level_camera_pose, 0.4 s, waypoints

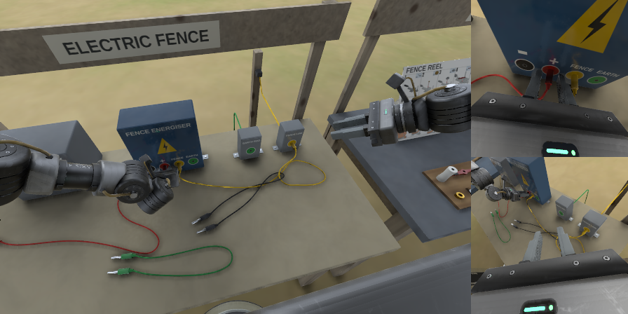R 260 382 409, -75 57 33, 40 0 91, 30. L -253 621 459, -19 55 81, 97 0 23, 30. Base. Camera 680, 0 77 64, 100 0 0
R565595352425557533540500591030 L437655365481555581597500523030 B500500500

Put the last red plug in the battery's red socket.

L434647356475555579595500530030
